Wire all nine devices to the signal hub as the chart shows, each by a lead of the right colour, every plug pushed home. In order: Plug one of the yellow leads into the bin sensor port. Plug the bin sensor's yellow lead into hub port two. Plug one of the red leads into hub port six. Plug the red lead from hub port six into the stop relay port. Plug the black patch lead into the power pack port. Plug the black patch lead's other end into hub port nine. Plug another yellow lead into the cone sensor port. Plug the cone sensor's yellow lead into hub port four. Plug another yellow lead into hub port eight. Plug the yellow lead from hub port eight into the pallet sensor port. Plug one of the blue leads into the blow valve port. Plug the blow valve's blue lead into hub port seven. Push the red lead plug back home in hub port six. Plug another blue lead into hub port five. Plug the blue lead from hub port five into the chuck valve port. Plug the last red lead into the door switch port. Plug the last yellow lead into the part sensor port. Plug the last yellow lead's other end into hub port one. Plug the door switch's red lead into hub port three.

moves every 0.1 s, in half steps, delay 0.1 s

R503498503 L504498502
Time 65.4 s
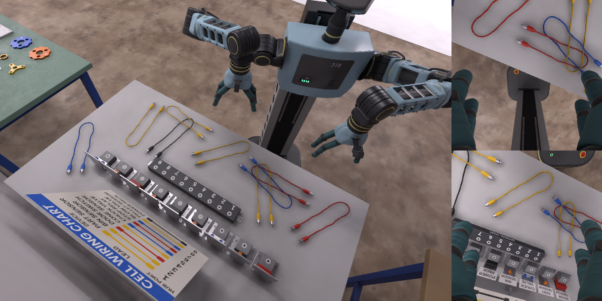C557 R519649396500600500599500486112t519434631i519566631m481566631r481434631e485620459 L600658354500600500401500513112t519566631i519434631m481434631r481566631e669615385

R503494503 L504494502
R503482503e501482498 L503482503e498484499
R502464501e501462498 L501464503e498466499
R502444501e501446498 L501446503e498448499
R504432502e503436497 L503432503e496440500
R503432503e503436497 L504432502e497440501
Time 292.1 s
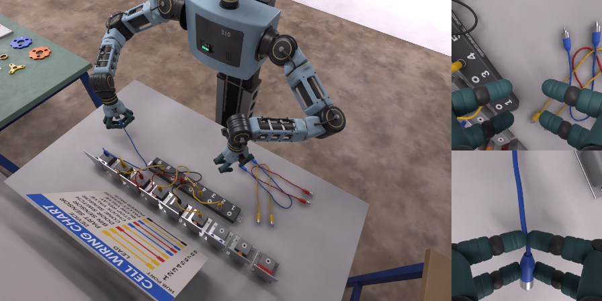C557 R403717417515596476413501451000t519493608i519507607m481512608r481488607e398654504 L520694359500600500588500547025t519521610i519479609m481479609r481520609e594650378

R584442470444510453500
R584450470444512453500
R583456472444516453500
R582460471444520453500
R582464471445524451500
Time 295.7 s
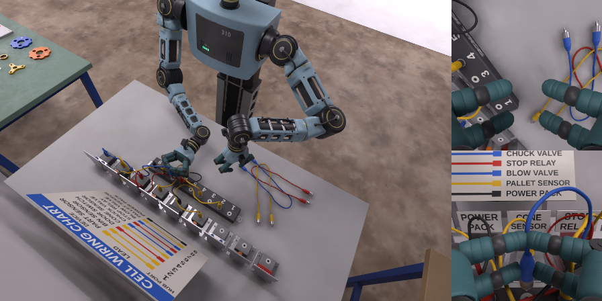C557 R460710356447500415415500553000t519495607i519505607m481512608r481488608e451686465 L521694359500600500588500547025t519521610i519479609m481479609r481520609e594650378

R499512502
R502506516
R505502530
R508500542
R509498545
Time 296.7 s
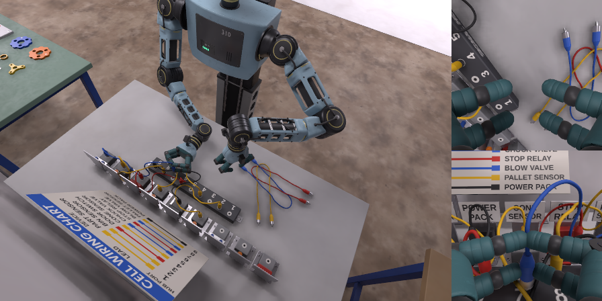C557 R461712362447500415415500553000t519495607i519505607m481512608r481488608e451688470 L521694359500600500588500547025t519521610i519479609m481479609r481520609e594650378

R492498473
R496498483
R497498492
hold
hold
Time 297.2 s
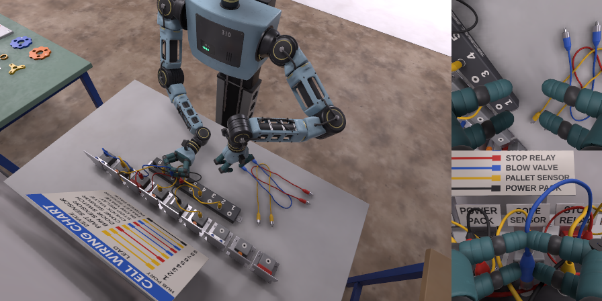C557 R460712357447500415415500553000t519495607i519505607m481512608r481488608e452686466 L521694359500600500588500547025t519521610i519479609m481479609r481520609e594650378

hold
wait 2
Re493498495
R497498503
hold
hold
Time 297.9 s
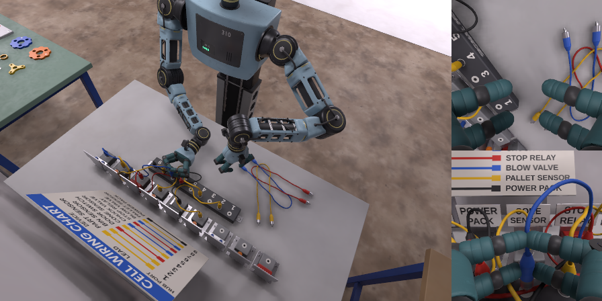C557 R460712357447500415415500553000t519495607i519505607m481512608r481488608e452686465 L521694359500600500588500547025t519521610i519479609m481479609r481520609e594650378

hold
hold
R502500501503500503500
R504502500505498504500
R504506500505498504500
R504508502
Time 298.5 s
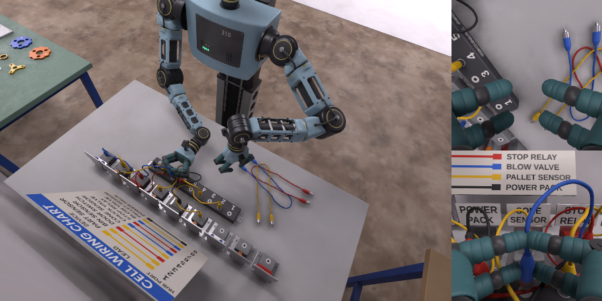C557 R460712357447501415415498553000t519495607i519505607m481512608r481488608e451686465 L521694359500600500588500547025t519521610i519479609m481479609r481520609e594650378

R501512503
R500516504
R500518504
R500522504
R499522502
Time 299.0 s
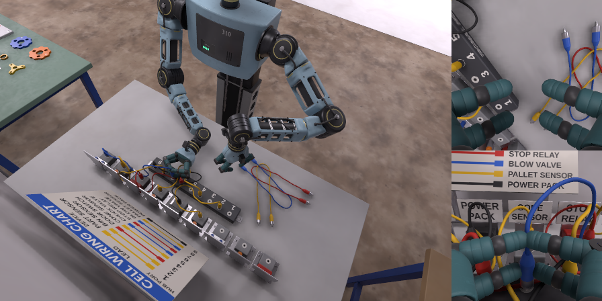C557 R461713357448501415415497552000t519495607i519505607m481512608r481488608e452686465 L521694359500600500588500547025t519521610i519479609m481479609r481520609e594650378

R498526504
Rm500484488
hold
R495518502
R495514502
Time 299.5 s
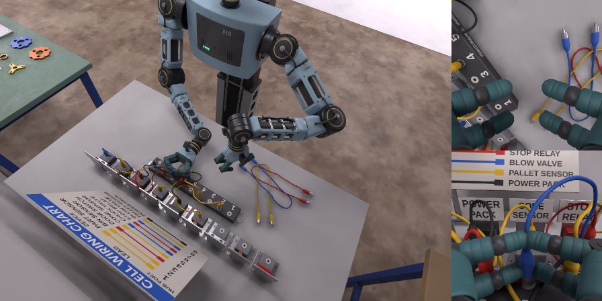C557 R461714357448501415415497552000t519495607i519505607m481512608r481489608e453686464 L521694360500600500588500547025t519521610i519479609m481479609r481520609e594650378

R495512502
hold
hold
hold
R496500500
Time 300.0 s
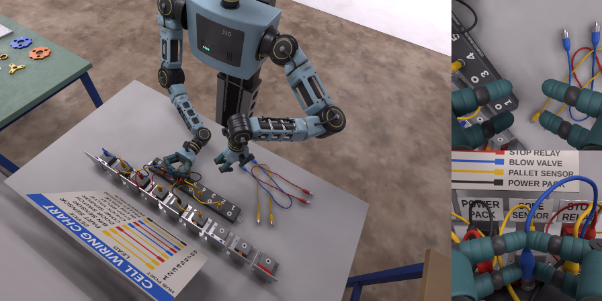C557 R461714357448501415415496552000t519495607i519505607m481512608r481489608e453686465 L521694359500600500588500547025t519521610i519479609m481479609r481520609e594650378

R496490500
R496486500
R496486498
R500490489
R504494480
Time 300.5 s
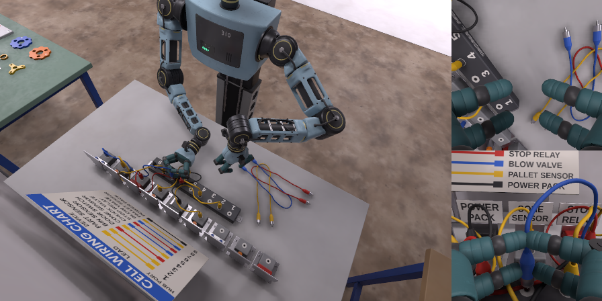C557 R460713356448502415415497552000t519495607i519505607m481512608r481488608e452686465 L520694359500600500588500547025t519521610i519479609m481479609r481520609e594650378

R507498468
R507498464e519476456
R504500469e513478460
R500500480r500514490
R496500500m500483486r500512492
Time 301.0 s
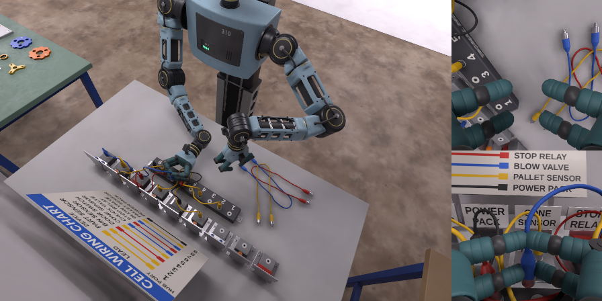C557 R462712352448501414414497552000t519495607i519505607m481514610r481491604e454684460 L520694360500600500588500547025t519521610i519479609m481479609r481520609e594650378

R493500521r500511494
R491500531
R492500535r500512493
R495498528
Rr500512492
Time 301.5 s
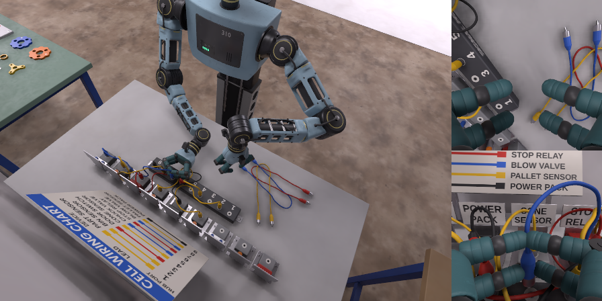C557 R461712356448502415415497552000t519495607i519505607m481514610r481490605e451685463 L521694359500600500588500547025t519521610i519479609m481479609r481520609e594650378

R499500508499502502500
hold
hold
hold
hold
R504502517
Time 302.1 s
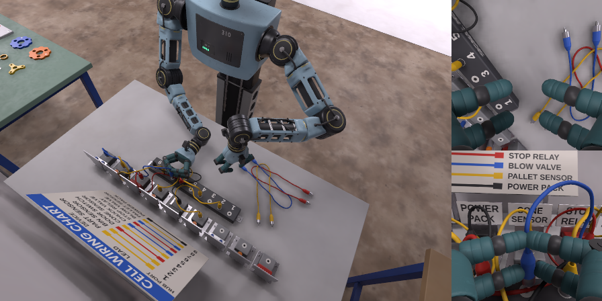C557 R460712357447501415415496553000t519495607i519505607m481514610r481490605e451685464 L521694359500600500588500547025t519521610i519479609m481479609r481520609e594650378

R508506532
R512506544
R511504546
R509502536
R501500518
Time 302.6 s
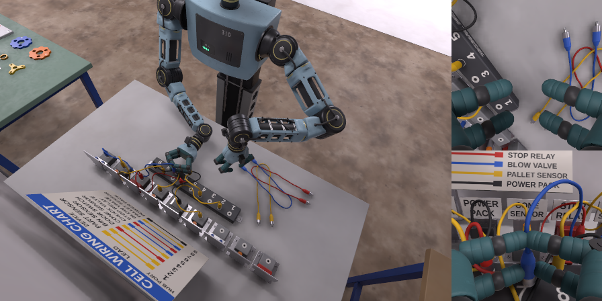C557 R462713363447501415415496553000t519495607i519505607m481514610r481490605e450687469 L521694359500600500588500547025t519521610i519479609m481479609r481520609e594650378

R496498490
R491498466
R490498457
R492498462e507486464
R495498476
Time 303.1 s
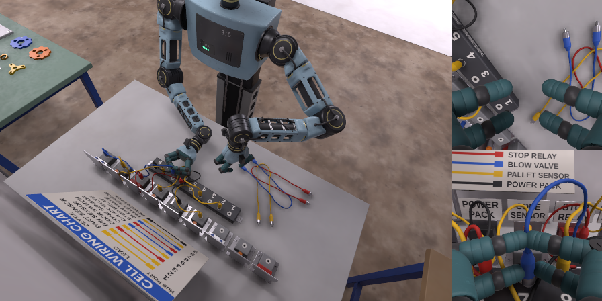C557 R461713359447501415415496553000t519495607i519505607m481514610r481490605e451686467 L521694359500600500588500547025t519521610i519479609m481479609r481520609e594650378

R496498490
hold
hold
hold
R499490502
R501476503
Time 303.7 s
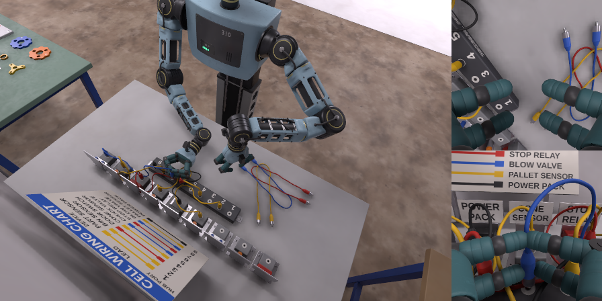C557 R461713357447501415415496553000t519495607i519505607m481514610r481490605e451685464 L521694359500600500588500547025t519521610i519479609m481479609r481520609e594650378

R504456510
R511440524498500499500
R522440546
R533450566496500498500e488514545
R541470582e494516550
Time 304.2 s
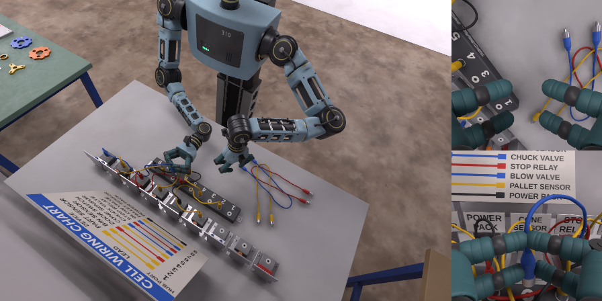C557 R463705359447501415415496553000t519495607i519505607m481514610r481490605e449687467 L521694359500600500588500547025t519521610i519479609m481479609r481520609e594650378

R546492587496500498500e501514548
R539524573e509512536
R525548549496502498500e514508519
R498556504
R476548464497502497500
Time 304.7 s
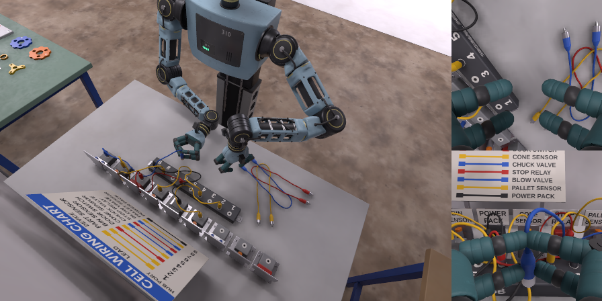C557 R470705374447501415415498553000t519495607i519505607m481514610r481490605e449689476 L521694359500600500588500547025t519521610i519479609m481479609r481520609e594650378

R457532436
R450516427499500497500
R454506433
R462500445
R473500460
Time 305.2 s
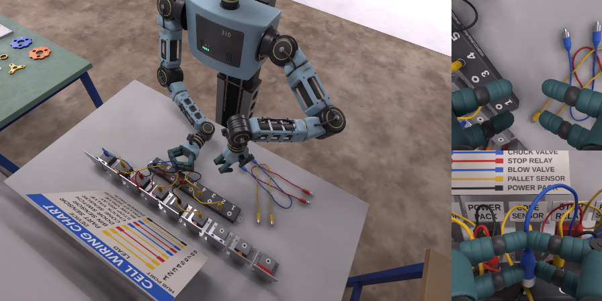C557 R464712363446499416416500554000t519495607i519505607m481514610r481490605e451687469 L521694359500600500588500547025t519521610i519479609m481479609r481520609e594650378

R482498475
hold
hold
hold
hold
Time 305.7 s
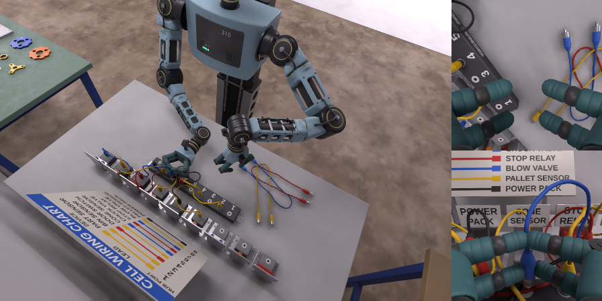C557 R460712357447500415415500553000t519495607i519505607m481514610r481490605e451686465 L521694359500600500588500547025t519521610i519479609m481479609r481520609e594650378

hold
R499484502e488496497
R499472502
R499472502
R499482502
hold
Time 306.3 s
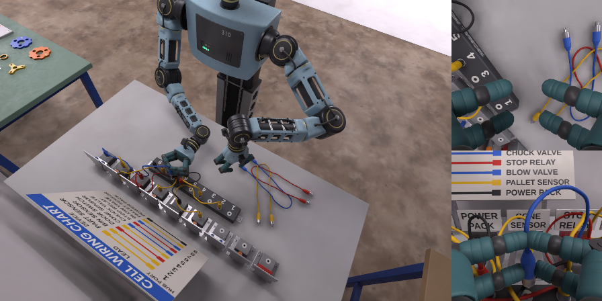C557 R460709357447500415415500553000t519495607i519505607m481514610r481490605e449686465 L521694359500600500588500547025t519521610i519479609m481479609r481520609e594650378

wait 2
Rt500508494
R501500503
R506508502
R511518500
R511524500
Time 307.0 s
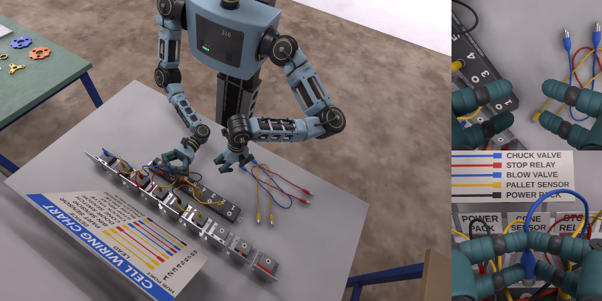C557 R460708357447500415415500553000t519495607i519506607m481514610r481490605e449686465 L521694359500600500588500547025t519521610i519479609m481479609r481520609e594650378

R509524499
R506518502500498500500
R500512504
R493508512
R487504521
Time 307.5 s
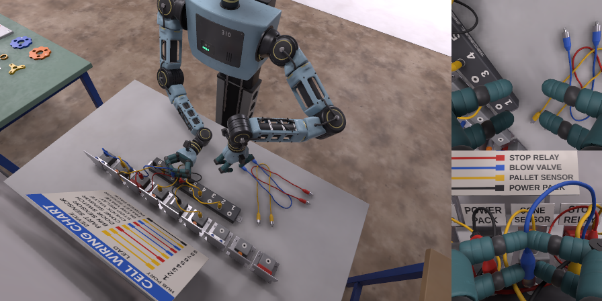C557 R462712357447500415415500553000t519495607i519506607m481514610r481490605e452685464 L521694359500600500588500547025t519521610i519479609m481479609r481520609e594650378

R483502525
R480498526i500487489
R485498520
hold
R502498496
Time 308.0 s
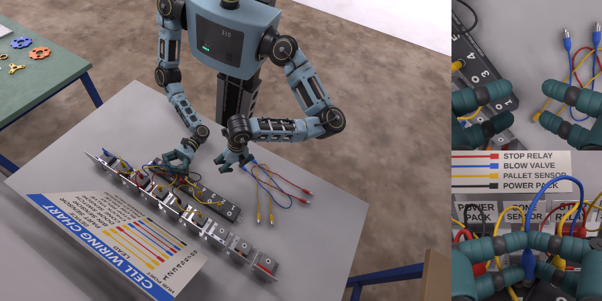C557 R459713361448500415415500552000t519495607i519506607m481514610r481490605e449687468 L521694359500600500588500547025t519521610i519479609m481479609r481520609e594650378

R507498483t500508494
R509498478
R509498480
R505498487
R502498494
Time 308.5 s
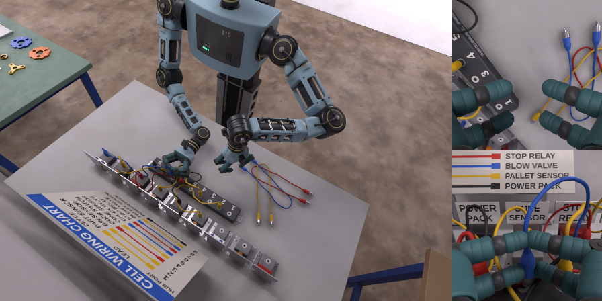C557 R460713358447500415415500553000t519495607i519506607m481514610r481490605e451686465 L521694359500600500588500547025t519521610i519479609m481479609r481520609e594650378

hold
hold
Rm500482485
Re487490484
Re477482473
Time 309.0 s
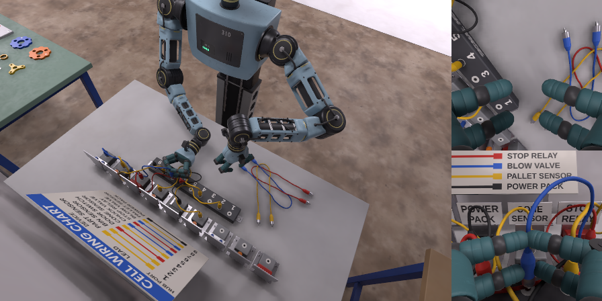C557 R460713357447500415415500553000t519495607i519506608m481514610r481490605e451686465 L521694359500600500588500547025t519521610i519479609m481479609r481520609e594650378

Re470476463
R498500495e478474460
R500500480e498476458
R502500464
R504502454
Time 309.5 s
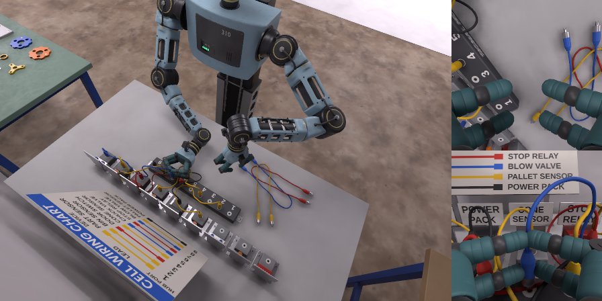C557 R461713356448500415415500552000t519495607i519506608m481513610r481490606e447681458 L521694359500600500588500547025t519521610i519479609m481479609r481520609e594650378

R504502454
R502510464i500486487
R498518475
R497522488
R496520500e514494488
